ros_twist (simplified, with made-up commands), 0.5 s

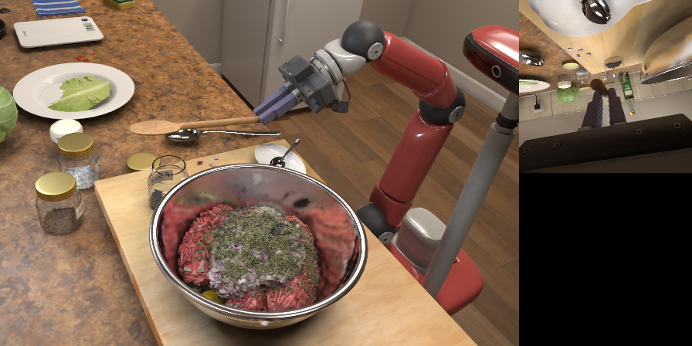R 462 25 1074, 85 -2 -53, 2 100 0, 11. Camera 882 704 1555, -42 -67 -61, -88 47 10

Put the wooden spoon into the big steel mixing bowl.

twist: {linear: {x: -0.036, y: 0.215, z: 0.009}, angular: {x: 0.01, y: 0.13, z: 0.03}}
gripper: {position: 0.000}
